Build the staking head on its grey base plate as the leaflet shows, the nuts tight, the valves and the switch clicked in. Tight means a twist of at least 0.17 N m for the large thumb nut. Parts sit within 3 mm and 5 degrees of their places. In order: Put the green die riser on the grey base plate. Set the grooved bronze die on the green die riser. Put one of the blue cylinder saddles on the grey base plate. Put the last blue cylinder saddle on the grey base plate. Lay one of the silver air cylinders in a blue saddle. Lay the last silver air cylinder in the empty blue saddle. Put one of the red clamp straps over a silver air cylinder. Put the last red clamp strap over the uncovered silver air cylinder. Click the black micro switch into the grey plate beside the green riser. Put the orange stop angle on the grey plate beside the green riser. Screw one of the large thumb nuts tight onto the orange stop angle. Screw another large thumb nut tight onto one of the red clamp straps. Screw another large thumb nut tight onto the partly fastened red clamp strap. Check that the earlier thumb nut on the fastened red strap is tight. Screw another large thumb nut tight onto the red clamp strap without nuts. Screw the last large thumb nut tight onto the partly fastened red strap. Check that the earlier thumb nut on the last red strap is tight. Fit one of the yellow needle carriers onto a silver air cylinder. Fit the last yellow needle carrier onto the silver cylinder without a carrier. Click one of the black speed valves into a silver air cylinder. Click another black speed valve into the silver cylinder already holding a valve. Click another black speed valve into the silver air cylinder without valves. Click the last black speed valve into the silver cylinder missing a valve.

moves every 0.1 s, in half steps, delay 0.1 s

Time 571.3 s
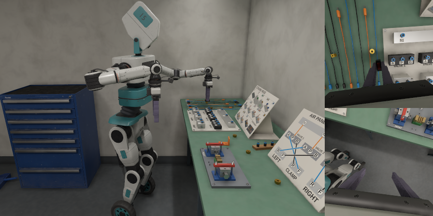C517 R490603533500600500509500400100e420547512 L599631723500600500505500400017e528576751

L501498499 B500500441
L501498499 B500500434
R499500499 L500500497500502500500 B500500429
B500500425
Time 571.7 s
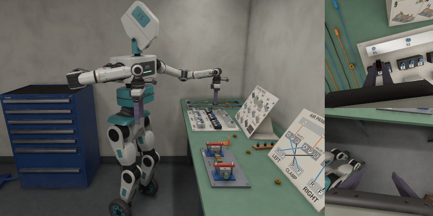C517 R467603526500600500490500401100e396547518 L610631692500600500486500401017e545576734

B500500423
B500500423
B500500424
B500500426
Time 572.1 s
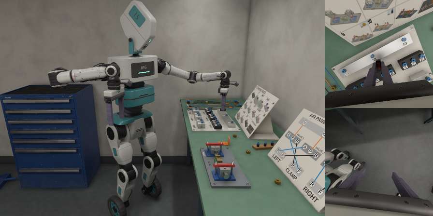C517 R437603523500600500467500406100e367547533 L615631651500600500462500407017e562576707

B500500430
B500500437
B500500444
L501500501 B500500452
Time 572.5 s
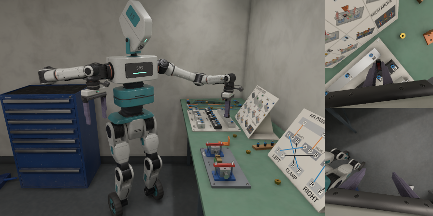C517 R410604527500600500448500415100e343547552 L612631615500600500444500417017e571576680

B500500461
R503500500 B500500472
R503500500500500500500 L501500501 B500500483
R503500500 L501500504 B501500493
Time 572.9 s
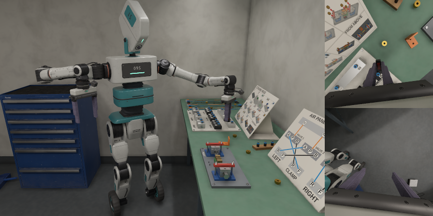C517 R398604531500600500439500421100e332547565 L607631597500600500435500424017e574576664

B508500494
B520500488
B535499479
L500504494 B547499472
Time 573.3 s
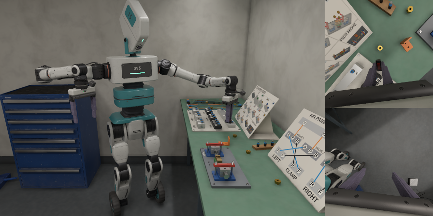C517 R397603528500600499436500423100e331547564 L608631588500600499433499426017e576576658

R499502496 L500502494 B555498467
B558498464
B558498464
B555499467
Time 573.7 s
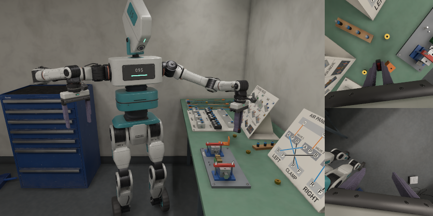C517 R394603510500600500429500430100e333547554 L610631548500600500426500433017e585576623

B547499471
B536499478
B523499486
R500498503 L500498506499498499500 B509500494
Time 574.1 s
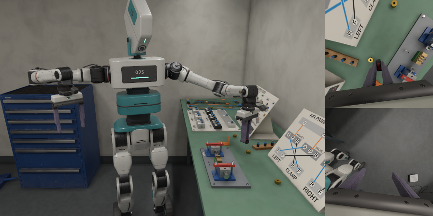C517 R390604497500600500423500436100e333547545 L609631517500600501421500439017e591576591

L501498504
R501498504
hold
hold
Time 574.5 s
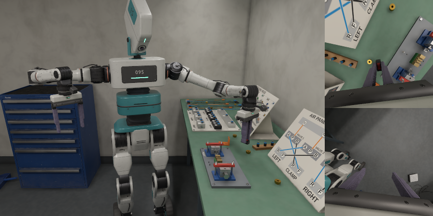C517 R390603497500600500423500436100e333547544 L609631516500600500421500439017e591576588

hold
hold
L486500494500506500500
L467502485500512500500
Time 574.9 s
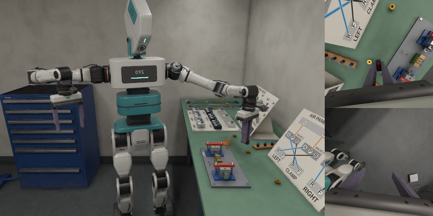C517 R390603497500600500423500436100e333547544 L609631515500600500421500439017e591576588

L441504473500522500500e496498484
L422506463500530500500
L409506459500534500500
L402508454500536503500e484504457
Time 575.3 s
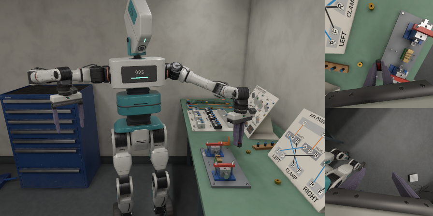C517 R390603497500600500423500436100e333547544 L594632509501600500411501455017e590576584

L401506453500538503500e482500454
L400506454499538501500e478500450
L402510457500536500500e475498447
L409512459500534500500
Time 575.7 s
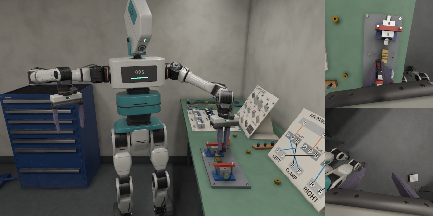C517 R390603497500600500423500436100e333547544 L572634499500600500402500482017e586577573

L429522465499528501500
L450532476499520501500
L473534489
L490526495
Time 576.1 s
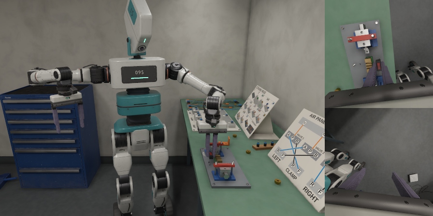C517 R390603497500600500423500436100e333547544 L558639492500600500400500501017e580579564

L500514500500500500500
hold
hold
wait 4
L501514501
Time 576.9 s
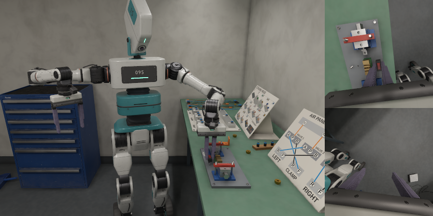C517 R390603497500600500423500436100e333547544 L558642492500600500400500501017e579580564

L503526506
L503526506
L500516503
L500508500
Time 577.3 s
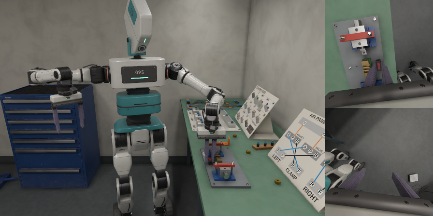C517 R390603497500600500423500436100e333547544 L558646493500600500400500501017e579582565

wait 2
L500500500
L500502500
L500510500
L500520500
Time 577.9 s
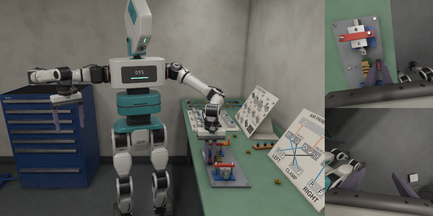C517 R390603497500600500423500436100e333547544 L558647493500600500400500501017e579582565

L500526500
L500534500
L500536500
hold
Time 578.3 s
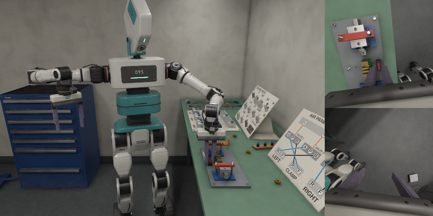C517 R390603497500600499423500436100e333547544 L558648493500600500400500501017e578582565

hold
L500526500
L500514500
L500506500
L500500500
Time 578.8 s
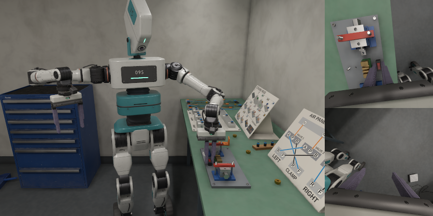C517 R390604497500600500423500436100e333547544 L558648493500600500400500501017e578582565

L500498500
hold
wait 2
L500488500
L500476500
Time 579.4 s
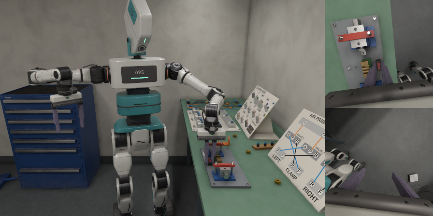C517 R390603497500600500423500436100e333547544 L558647493500600500400500501017e579582565

L500472500
L500478500
hold
L500498500
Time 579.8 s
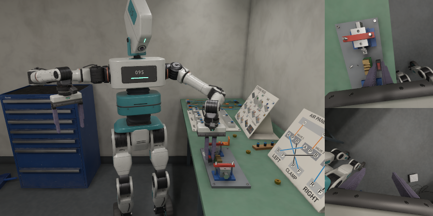C517 R390603497500600500423500436100e333547544 L558642493500600500400500501017e580580565

hold
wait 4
L500512500
L501524499
L503524500
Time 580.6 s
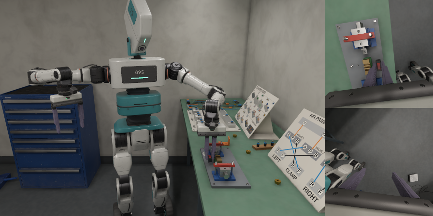C517 R390603497500600500423500436100e333547544 L558643493500600500400500501017e579580565

L501518501
L499510501
hold
hold
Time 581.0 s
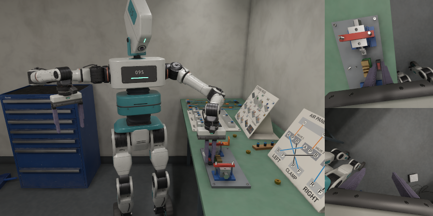C517 R390603497500600500423500436100e333547544 L558647493500600500400500501017e579582565

hold
L500510500
L500520500e493514501
L500526500
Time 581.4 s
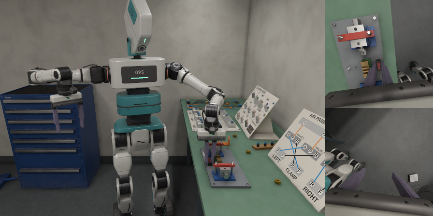C517 R390603497500600500423500436100e333547544 L558648493500600500400500501017e579582565

L500534500
L501536501
hold
hold
hold
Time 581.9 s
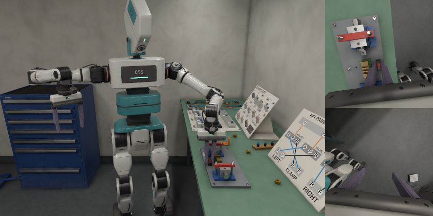C517 R390603497500600500423500436100e333547544 L558648493500600500400500501017e578583565

L501524501
L501514501
L500506500
L500498500
hold
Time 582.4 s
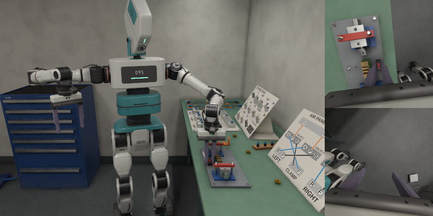C517 R390604497500600500423500436100e333547544 L558648493500600500400500501017e578583565

L500498500
hold
hold
L500488500
L500476500
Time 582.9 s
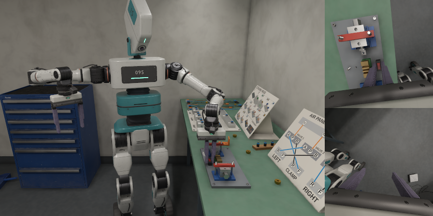C517 R390603497500600500423500436100e333547544 L558647493500600500400500501017e578582565

L500474500
L500478500
hold
hold
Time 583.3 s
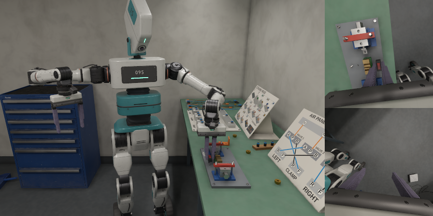C517 R390603497500600500423500436100e333547544 L558642493500600500400500501017e579581565

L500500500
L500500500
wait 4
L500514500
L500526500
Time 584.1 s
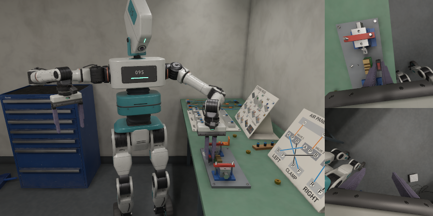C517 R390603497500600500423500436100e333547544 L558642493500600500400500501017e579580565

L500526500
L500518500
L500510500
hold
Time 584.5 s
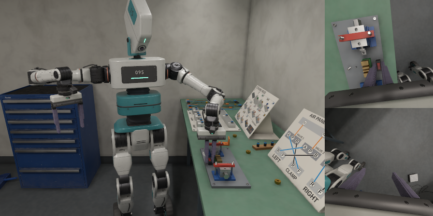C517 R390603497500600500423500436100e333547544 L558647493500600500400500501017e579582565

hold
hold
L500510500
L500520500
L500528500
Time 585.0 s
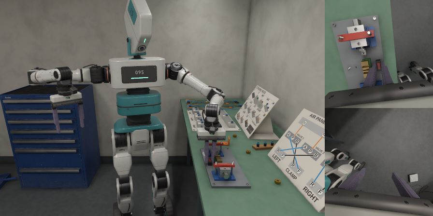C517 R390603497500600500423500436100e333547544 L558648493500600500400500501017e579582565

L500536500
L501538501
hold
hold
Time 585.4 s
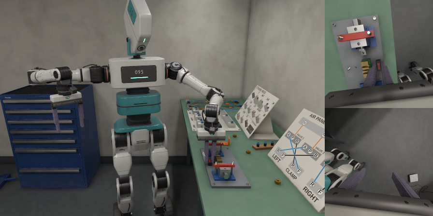C517 R390603497500600499423500436100e333547544 L558648493500600500400500501017e578582565

hold
L500528500
L500520500
L500510500
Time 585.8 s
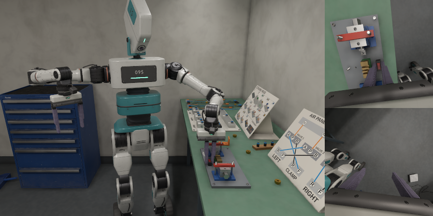C517 R390604497500600500423500436100e333547544 L558648493500600500400500501017e578582565

L500506500
L500514500
L500526500
L501534499
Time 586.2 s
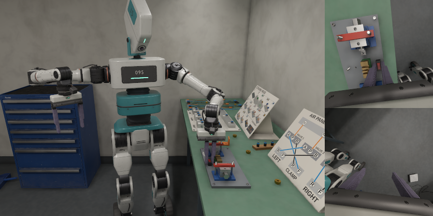C517 R390603497500600500423500436100e333547544 L558648493500600500400500501017e579582565

L500542500
L500544500
hold
hold
L500530500
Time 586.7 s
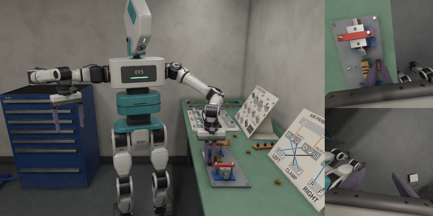C517 R390603497500600499423500436100e333547544 L558648493500600500400500501017e578582565

L500518500
L500508500
L500500500
L500498500
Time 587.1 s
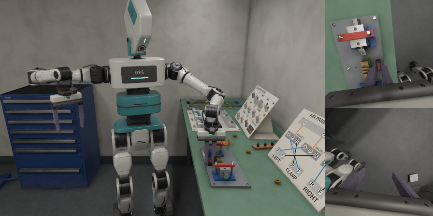C517 R390604497500600500423500436100e333547544 L558648493500600500400500501017e579582565

hold
hold
L500498500500500500510
L500498500500500500509
hold
